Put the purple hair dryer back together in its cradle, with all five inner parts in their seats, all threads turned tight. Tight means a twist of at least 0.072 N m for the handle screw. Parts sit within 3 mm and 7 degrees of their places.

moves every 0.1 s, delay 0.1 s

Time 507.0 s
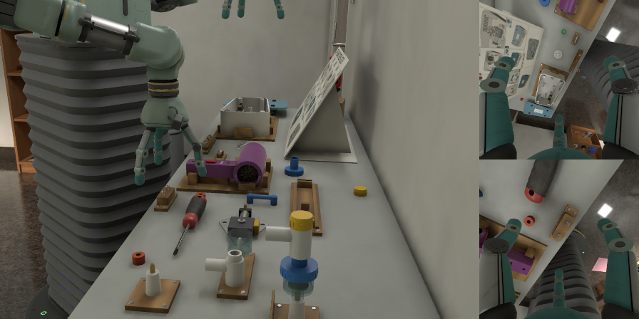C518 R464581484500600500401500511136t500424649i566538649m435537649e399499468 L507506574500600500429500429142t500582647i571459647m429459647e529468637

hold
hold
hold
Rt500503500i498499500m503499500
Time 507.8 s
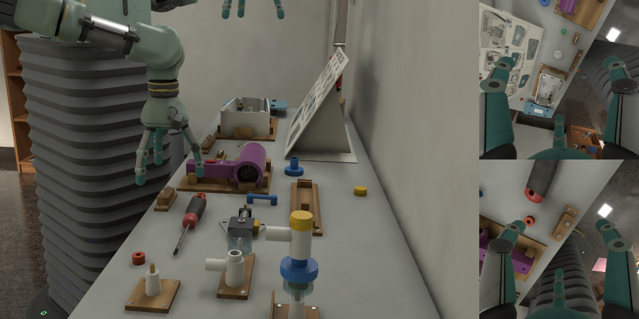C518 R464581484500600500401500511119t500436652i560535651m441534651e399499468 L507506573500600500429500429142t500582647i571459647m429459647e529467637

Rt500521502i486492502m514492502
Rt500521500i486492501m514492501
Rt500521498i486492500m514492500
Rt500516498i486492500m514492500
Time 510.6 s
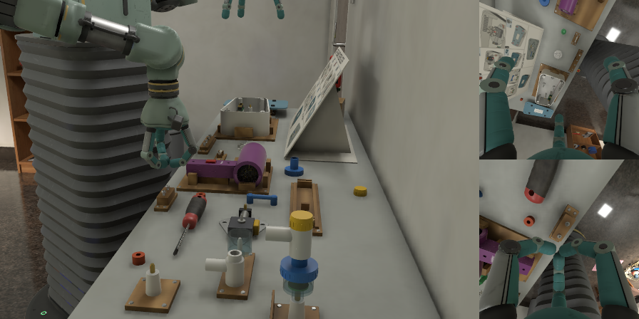C518 R464582484500600500401500511008t500486631i509505630m491505630e399499468 L507506574500600500429500429142t500582647i571459647m429459647e529467637

R498526500
R499525500
R499521500
R499514500
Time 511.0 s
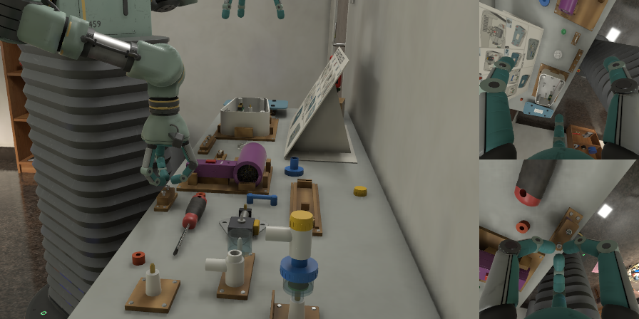C518 R464590484500600500401500510014t500485632i512507632m487507632e400504469 L507506573500600500429500429142t500582647i571459647m429459647e529468637

hold
hold
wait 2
Rt500505500i496497500m504498500
hold
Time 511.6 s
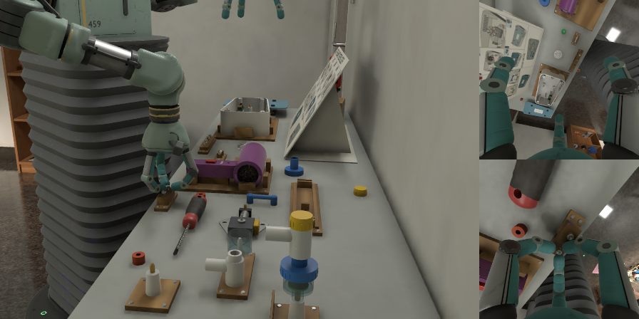C518 R464593484500600500401500510014t500485632i512507632m487507632e401507469 L507506574500600500429500429142t500582647i571459647m429459647e529467637

Rt500505500i496497500m504498500
Rt500504500i496498500m504498500
Rt500501499i498499498m502499498
Rt500502497i495498496m505497496
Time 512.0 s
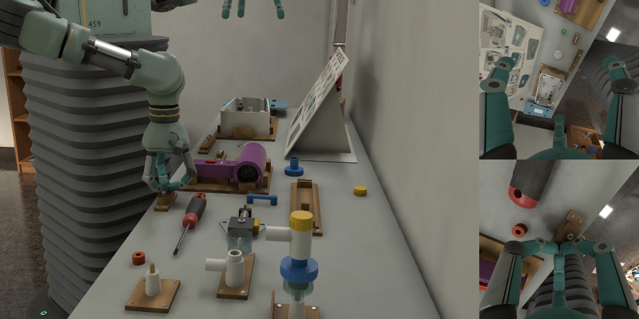C518 R464593484500600500401500510006t500490633i509505633m490506633e401507469 L507506574500600500429500429142t500582647i571459647m429459647e529467637

hold
Ri496498497m504498497
Rt500502499
hold
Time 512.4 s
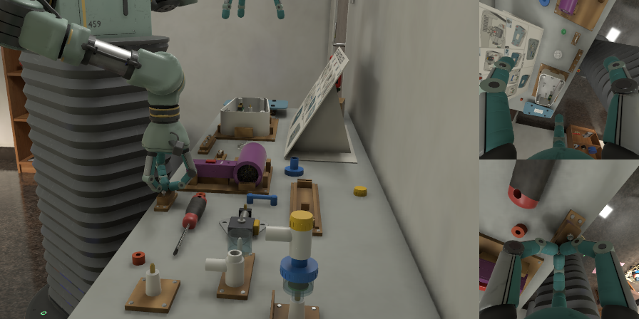C518 R464593484500600500401500510005t500490631i509505632m491505632e401507469 L507506573500600500429500429142t500582647i571459647m429459647e529468637

hold
R499482501
R499464501
R499449501500499500500
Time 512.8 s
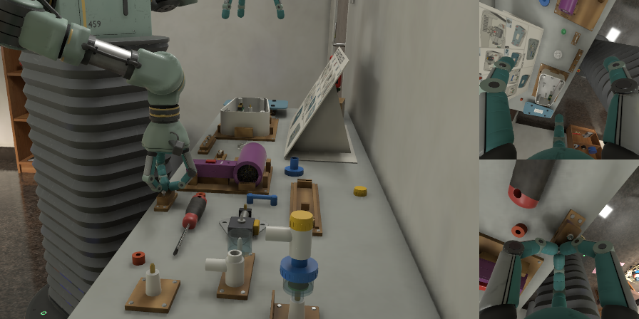C518 R464592484500600500401500510005t500489632i509505632m491505632e401506469 L507506573500600500429500429142t500582647i571459647m429459647e529468637

R500447504500495500500
R505461514500483500500
R510478526500470500500
R515492536500457500500
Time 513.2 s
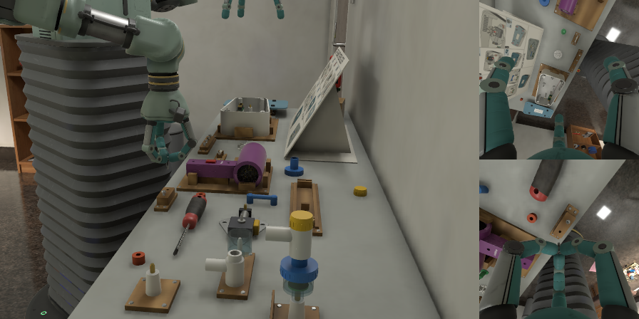C518 R465576485501600500400501504005t500489632i509505632m491505632e400496468 L507506573500600500429500429142t500582647i571459647m429459647e529467637

R518497541500451500500
R519499544500447500500
R518501543500448500500
R515509536500457500500
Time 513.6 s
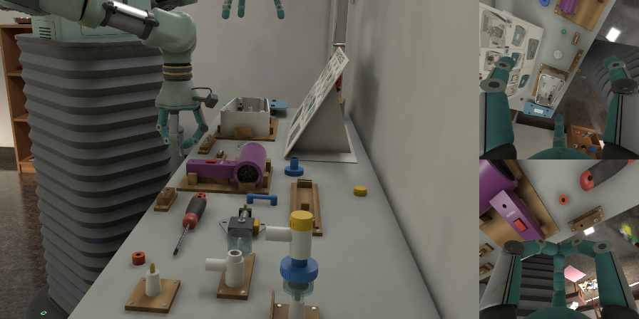C518 R471575498500600500412500452005t500489632i509505632m491505632e409492472 L507506573500600500429500429142t500582647i571459647m429459647e529467637

R510517526501469500500
R505517515501482500500
hold
hold
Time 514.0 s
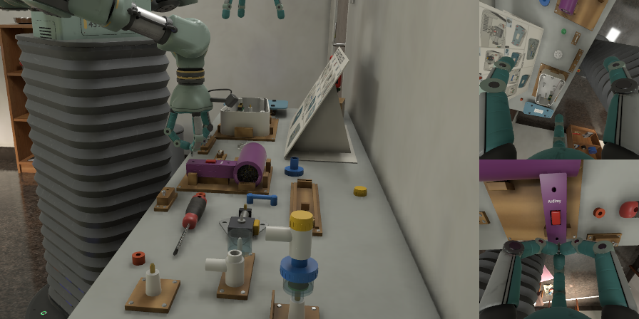C518 R475579509500600500439500420005t500489632i509505632m491505632e417494477 L507506574500600500429500429142t500582647i571459647m429459647e529467637

hold
hold
hold
hold
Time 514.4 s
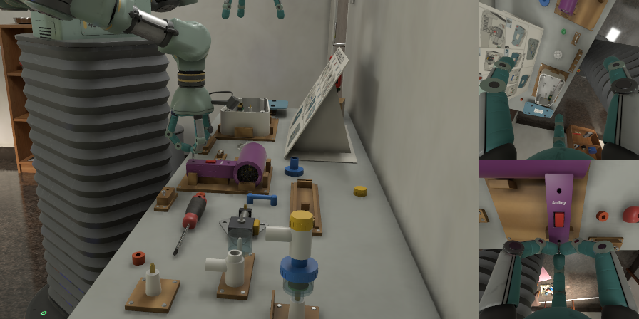C518 R476580509500600501441500419005t500489632i509505632m491505632e418494477 L507506574500600500429500429142t500582647i571459647m429459647e529467637

Ri497498498m503497498
hold
hold
hold
hold
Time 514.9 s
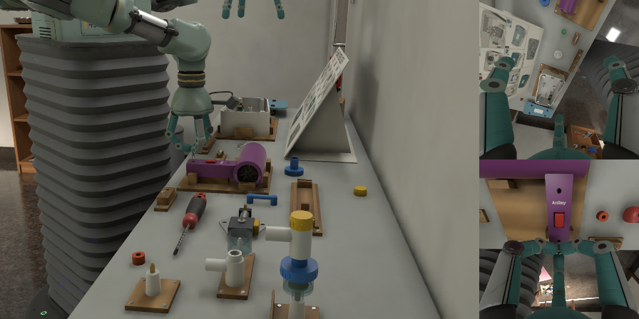C518 R476580509500600501441500419005t500489632i509505632m490505632e418494477 L507506574500600500429500429142t500582647i571459647m429459647e529467637

hold
hold
R498499500
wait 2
R498500500
R498501499502500501500
R498503499503500501500
R499503499503500501500
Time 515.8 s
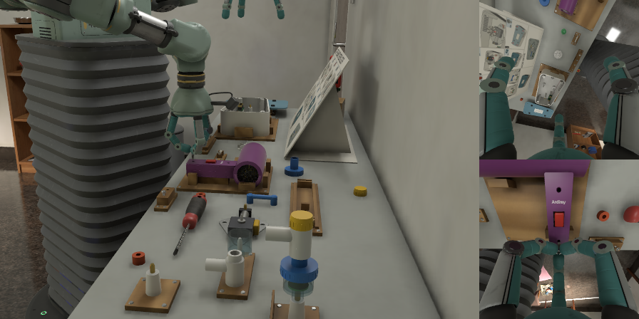C518 R475580509499600502441501419005t500489632i509505632m490505632e418495477 L507506574500600500429500429142t500582647i571459647m429459647e529467637

R499502500
R499502500
hold
hold
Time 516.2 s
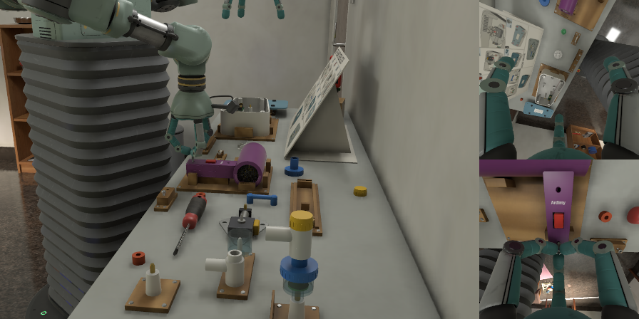C518 R475582509499600504441502419005t500489632i509505632m490505632e417496477 L507506574500600500429500429142t500582647i571459647m429459647e529467637

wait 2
R498500501
R498503501
R499505500
R499506500i497498498m504498497
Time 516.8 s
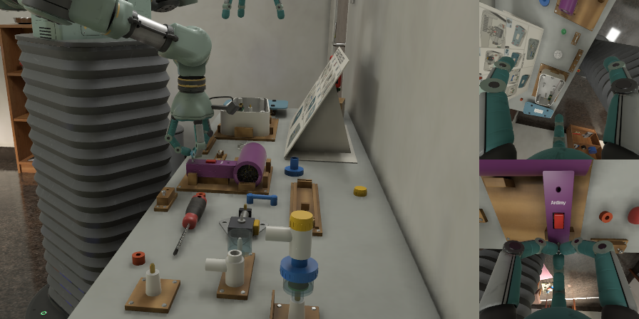C518 R475582509499600504441502419005t500489632i509505632m490505632e417497477 L507506574500600500429500429142t500582647i571459647m429459647e529467637

R499506500
R498506500
R498504500
R498502500
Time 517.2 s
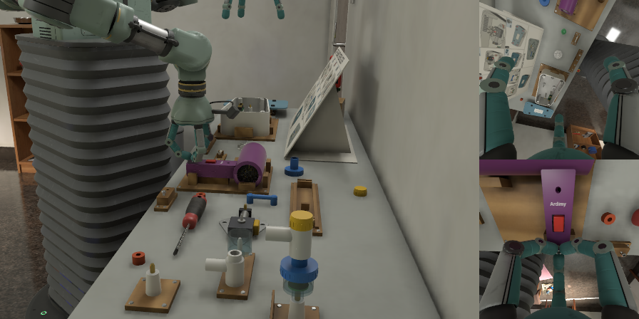C518 R475585509499600504441502419005t500489632i509504632m491505632e418498478 L507506574500600500429500429142t500582647i571459647m429459647e529467637

hold
hold
Rt500502499i498499499m502499499
Rt500501500i499500500m501500500
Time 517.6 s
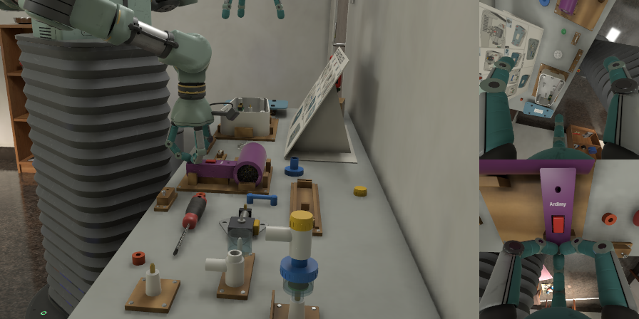C518 R475585509499600504441502419005t500489632i509504632m491505632e418499478 L507506574500600500429500429142t500582647i571459647m429459647e529467637

Rt500499500i501501500m499501500
Rt500497500i502501500m498501500
Rt500497500i503501500m498501500
Ri502501500m498501500
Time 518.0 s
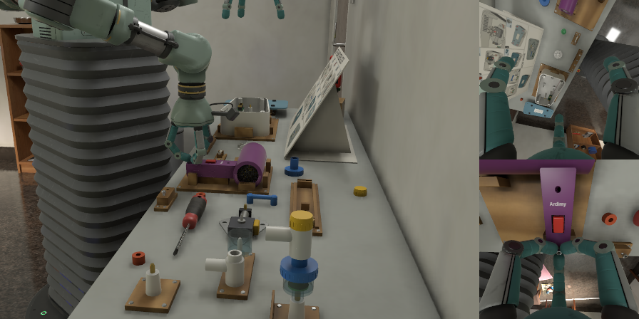C518 R475586509499600504441502419008t500488632i510505632m489506632e418499478 L507506574500600500429500429142t500582647i571459647m429459647e529467637

Ri502501500
hold
Ri501501500
R499498500
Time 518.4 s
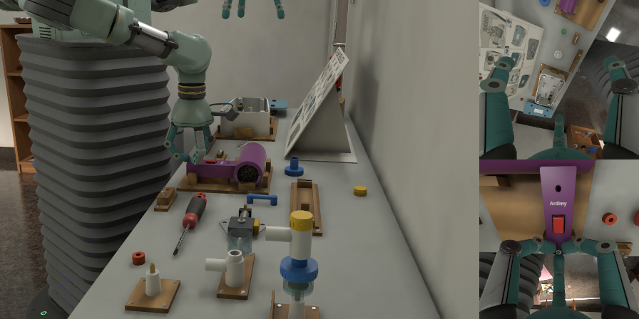C518 R475586509499600504441502419012t500486632i512506632m488507632e418499478 L507506574500600500429500429142t500582647i571459647m429459647e529467637

R499497500
R499495500
R499493500t500499500
R499493500
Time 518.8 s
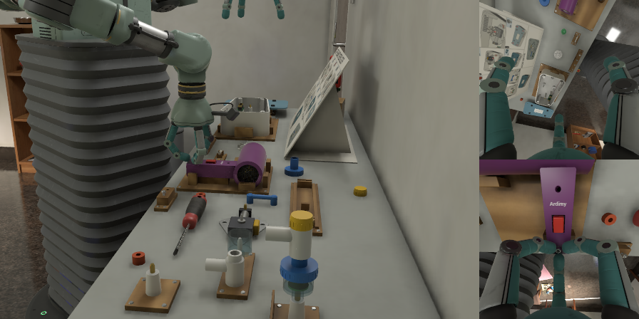C518 R475585509499600504441502419012t500486632i513507632m488507632e418499478 L507506574500600500429500429142t500582647i571459647m429459647e529467637

R498494500
R498496501
Rm499501501
Ri500501501
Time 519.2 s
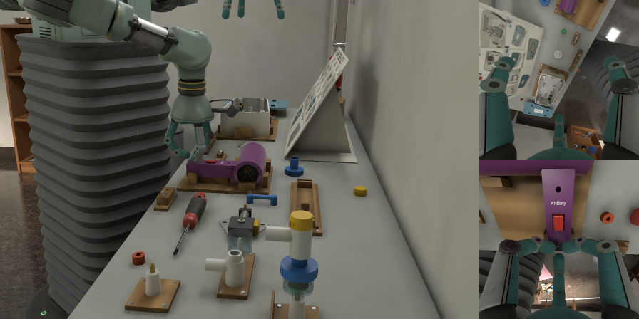C518 R475584509499600504441502419013t500485632i513507632m488507632e418498477 L507506574500600500429500429142t500582647i571459647m429459647e529467637

hold
hold
R499484500
R498471498
R494467486
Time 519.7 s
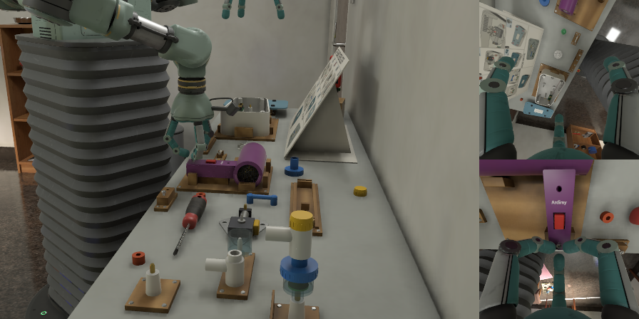C518 R475581509499600504441502419014t500485632i513508633m487508633e418497477 L507506574500600500429500429142t500582647i571459647m429459647e529467637

R488475472499500500500
R481486454
R476493441498500499500
R474497434498500499500
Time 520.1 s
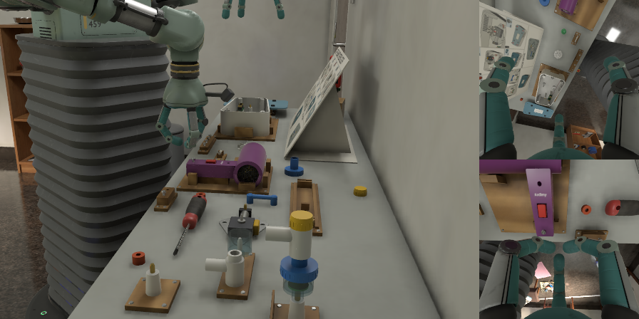C518 R472574499499600503441502419014t500485632i513508633m487508633e412490474 L507506574500600500429500429142t500582647i571459647m429459647e529467637

R474500437498500499500
R480509453
R487518471
R493527487499500500500
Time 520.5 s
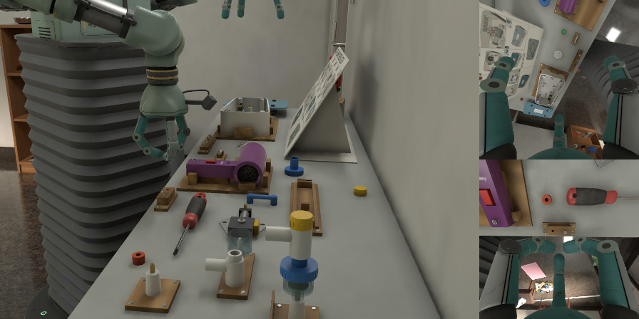C518 R464575479500600501441501419014t500485632i513508633m487508633e400489468 L507506573500600500429500429142t500582647i571459647m429459647e529468637

R497529495
R498522499
R499511501
hold
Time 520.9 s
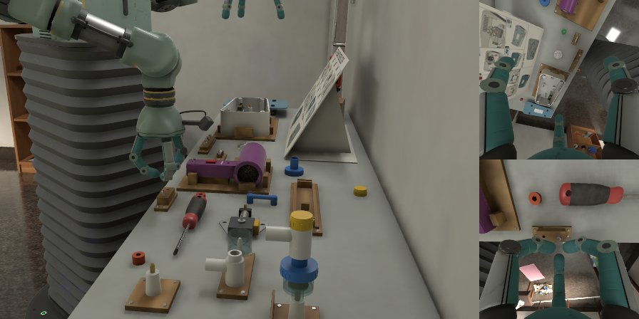C518 R463584476500600501441500419014t500485632i513508633m487508633e399495467 L507506573500600500429500429142t500582647i571459647m429459647e529468637

hold
hold
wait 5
R499509501
R500519501
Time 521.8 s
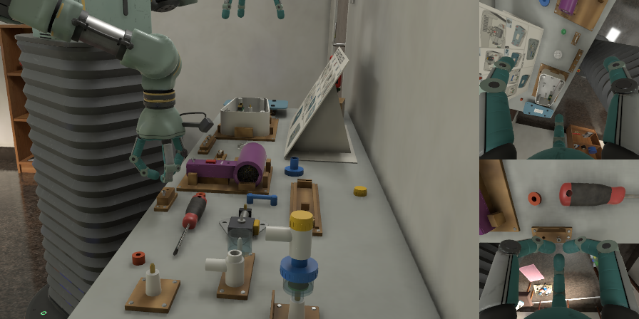C518 R463584477500600500441500419014t500485632i513508633m487508633e400496468 L507506573500600500429500429142t500582647i571459647m429459647e529467637

R499525501
R499522500
R499514500
hold
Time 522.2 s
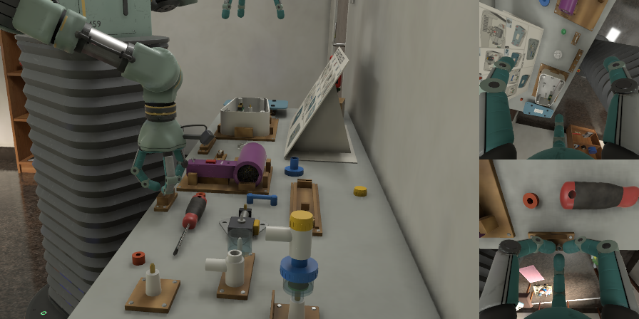C518 R464591477500600500441500419014t500485632i513508633m487508633e401500468 L507506573500600500429500429142t500582647i571459647m429459647e529468637

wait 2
Ri501500500
hold
Rt500505501i496497500m505497500
hold
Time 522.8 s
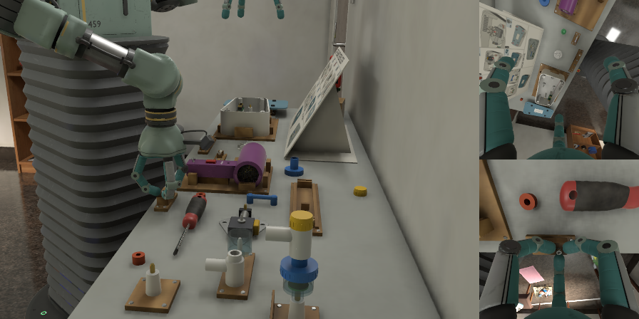C518 R464593477500600500441500419014t500485632i513508633m487508633e401502469 L507506574500600500429500429142t500582647i571459647m429459647e529467637

Rt500505500
hold
Rt500502498i497498497m503498497
Rt500503497i495497496m505497496
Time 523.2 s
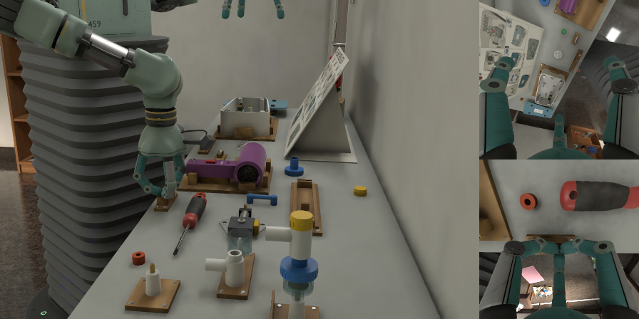C518 R464593477500600500441500419006t500489633i510506633m490506633e401502469 L507506574500600500429500429142t500582647i571459647m429459647e529467637

hold
Rm504498497
Rt500502499
hold
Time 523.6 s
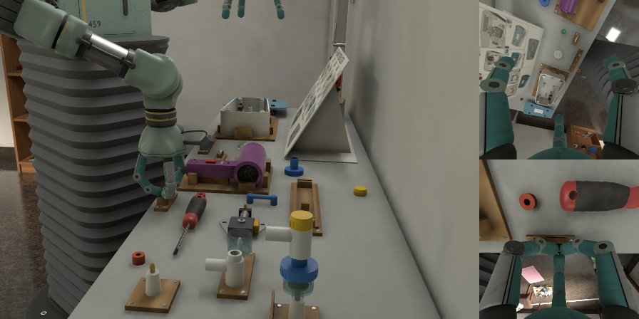C518 R464593477500600500441500419005t500490632i509505632m491505632e401502469 L507506573500600500429500429142t500582647i571459647m429459647e529468637

hold
R499484500
R499468500
R499453500
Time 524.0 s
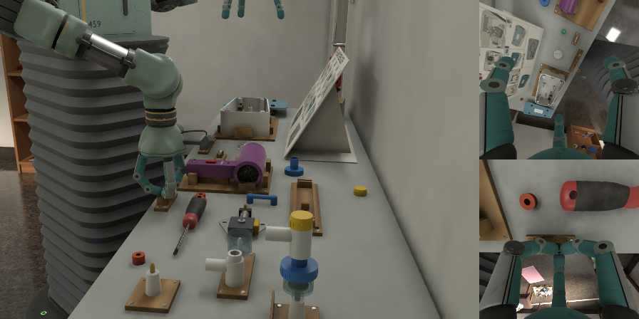C518 R464593477500600500441500419005t500490632i509505632m491505632e401501469 L507506573500600500429500429142t500582647i571459647m429459647e529468637

R499449502
R506460508
R515475516
R529489530
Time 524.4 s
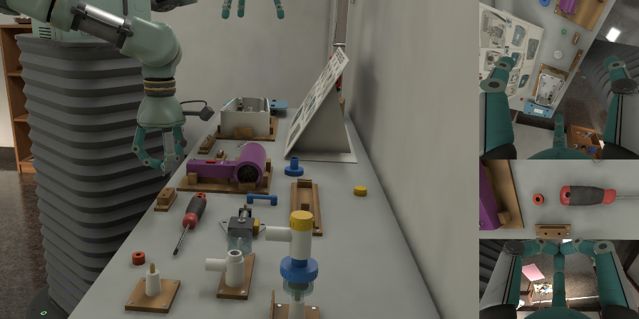C518 R464577477500600500441500419005t500490632i509505632m491505632e399491467 L507506574500600500429500429142t500582647i571459647m429459647e529467637

R542495540
R550498548
R552499550
R550499550
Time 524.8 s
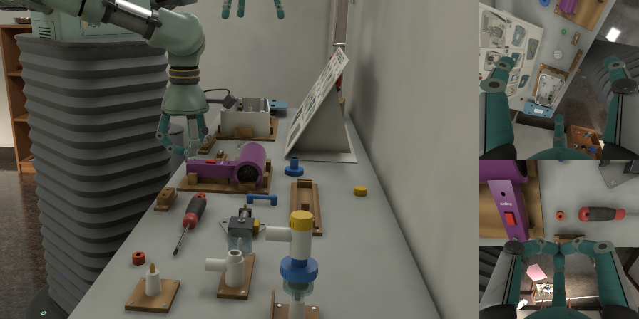C518 R477575489500600500441500419005t500490632i509505632m491505632e412491474 L507506573500600500429500429142t500582647i571459647m429459647e529467637

R546502546
R534510535
R521517522
R508515510
